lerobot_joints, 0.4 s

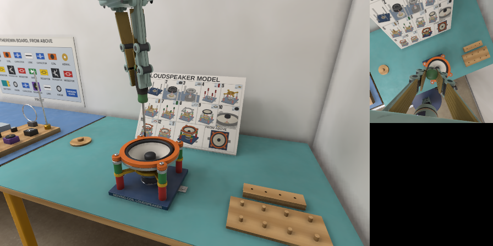R joints 30 11 117 0 45 1, 559 -300 300, 10 -6 -99, -51 -86 0, 31. Torso joints 19. Camera 95 -565 375, 89 27 -36, 30 -95 2
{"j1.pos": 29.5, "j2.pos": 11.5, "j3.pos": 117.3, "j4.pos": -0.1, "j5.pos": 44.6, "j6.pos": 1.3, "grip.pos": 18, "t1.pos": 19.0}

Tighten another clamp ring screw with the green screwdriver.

{"j1.pos": 35.7, "j2.pos": 11.0, "j3.pos": 118.1, "j4.pos": 4.5, "j5.pos": 45.0, "j6.pos": -35.0, "grip.pos": 15, "t1.pos": 19.0}
